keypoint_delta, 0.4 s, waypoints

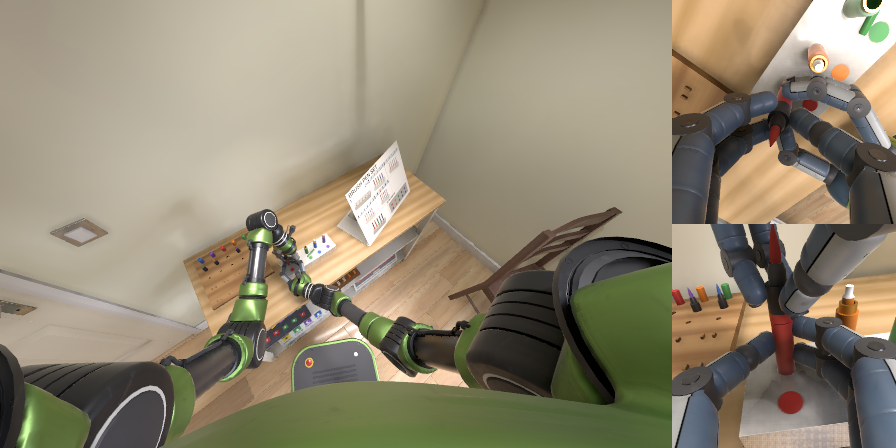R -199 874 372, -53 11 84, 85 0 53, 8, tips 0 -13 145, 12 12 146, -12 12 146. L -198 830 376, -12 99 5, 92 13 -38, 8, tips 0 12 144, 12 -13 146, -12 -12 146. Base. Camera 939, 0 84 54, 100 0 0

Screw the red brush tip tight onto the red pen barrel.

R499500500507500504494500496t500523489i500481491m500480491 L499500512507500501489498458t500504500i500496500m500495500 B500500500
